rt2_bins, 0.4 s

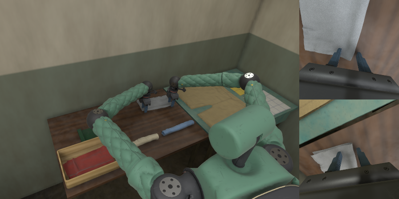R 914 -202 25, 3 1 -100, -100 1 -3, 46. L 912 22 19, 2 1 -100, -100 1 -2, 47. Camera -224 486 1073, 72 -32 -62, -35 -93 7

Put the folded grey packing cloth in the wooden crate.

0 128 128 119 128 128 128 149 127 128 122 128 128 128 146
